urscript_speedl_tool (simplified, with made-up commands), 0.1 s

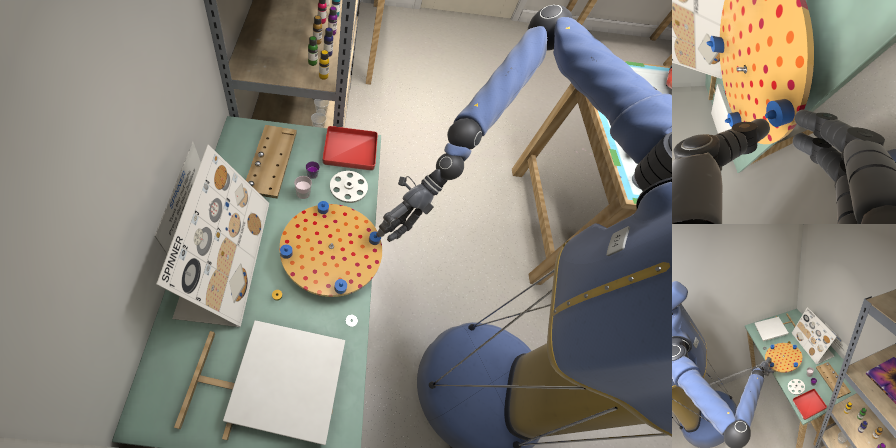R 216 1023 598, -60 67 -44, 56 74 37, 28, tips 0 -29 176, 15 22 177, -15 22 177. Base. Camera 1114, 5 85 52, 100 -6 0

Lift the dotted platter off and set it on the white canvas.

speedl(in_tool([0.085, 0.046, -0.045, 0.34, -0.03, -0.10]), a=5)
rq_move(207)
set_thumb([0.000, 0.013, -0.004])
set_index([0.000, -0.024, -0.005])
set_middle([0.000, -0.019, -0.005])
set_base([0.000, 0.000, 0.00])
